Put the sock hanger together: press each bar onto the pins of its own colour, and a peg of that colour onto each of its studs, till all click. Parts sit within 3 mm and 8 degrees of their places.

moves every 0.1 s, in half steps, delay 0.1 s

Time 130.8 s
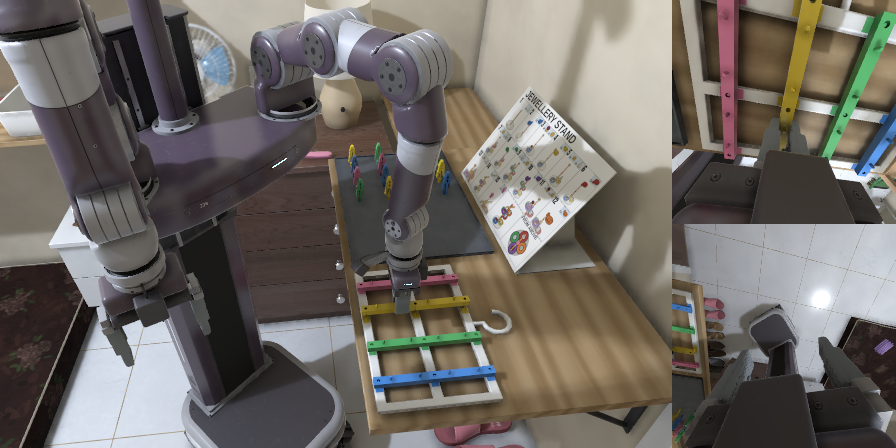C539 R442635354500600500411500454094e432510372 L532693417501600500509500400015e530566418

L498514502
L498508502
hold
hold
L498508502
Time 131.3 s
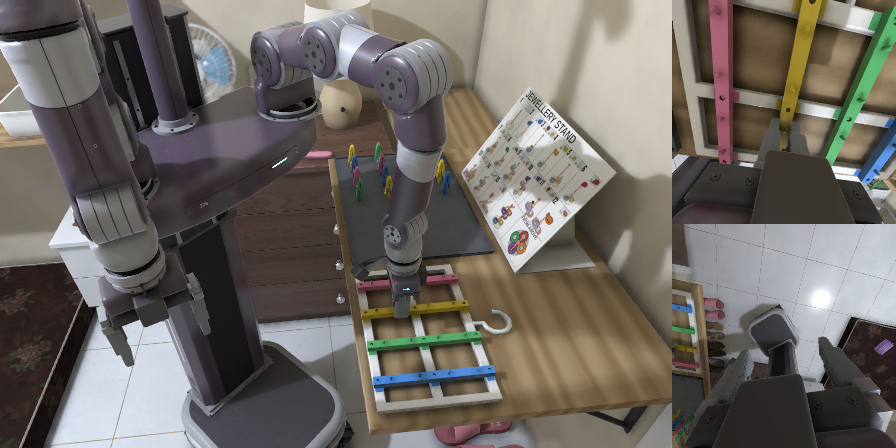C539 R441635354500600500411500454094e432510372 L532695417501600500509500400015e530568418

L498514502
L498522502
L498526502
L498526502
hold
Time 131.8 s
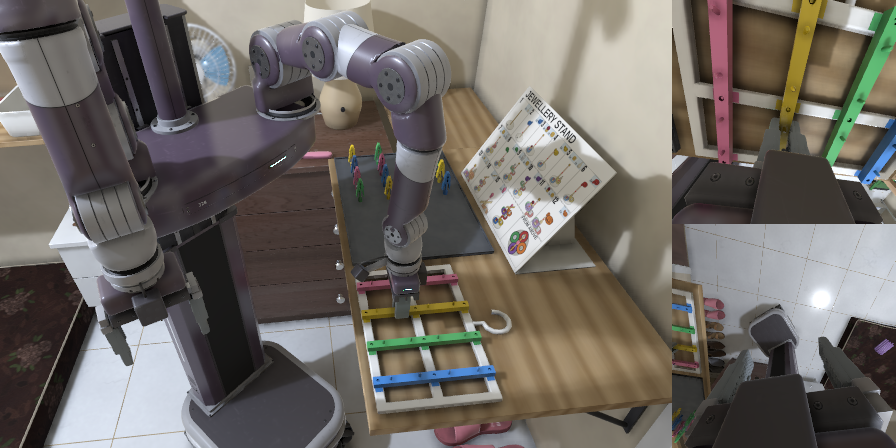C539 R441635355500600500411500454094e432511372 L532695417502600500509499400015e530569418

L498526502
L498524502
L498516502
L498506502
L498498502
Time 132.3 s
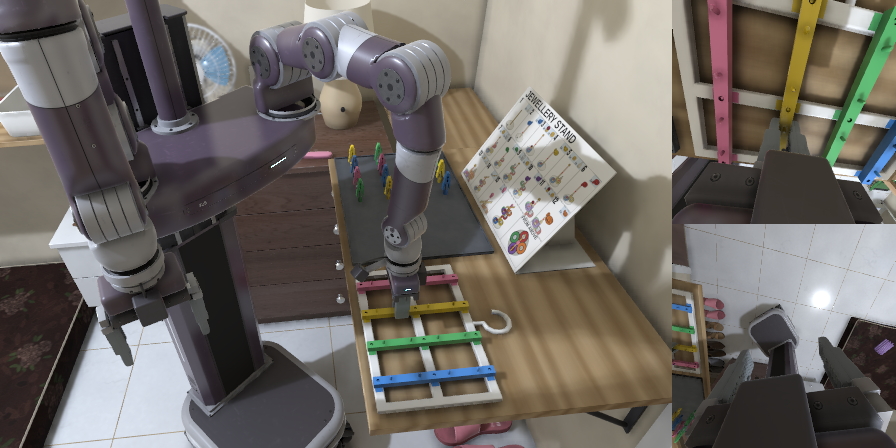C539 R441635355500600500411500454094e432511372 L532695417502600500509499400015e530569418

L498490502
hold
L498492502
hold
hold
